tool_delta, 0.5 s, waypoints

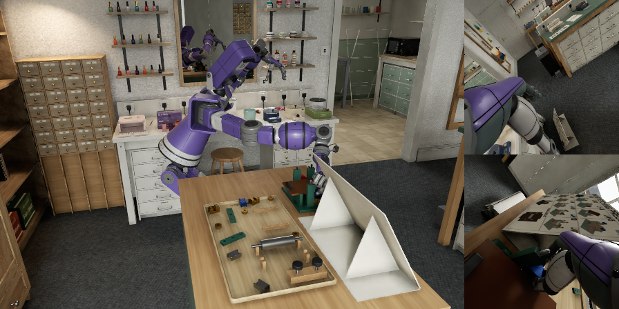R 310 639 1197, -39 92 -8, 18 -1 -98, 12, tips 15 29 124, 16 68 125, 6 45 63, -10 43 56. L 260 375 2160, 0 100 0, -97 0 -24, 96, tips 15 12 123, 21 -106 124, 4 -106 125, -13 -107 122. Base. Camera 1580, -1 37 93, 100 2 0

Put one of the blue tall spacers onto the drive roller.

R492500484500500500505t501495500i500501499m500500501r500500502 L500500500 B500500500
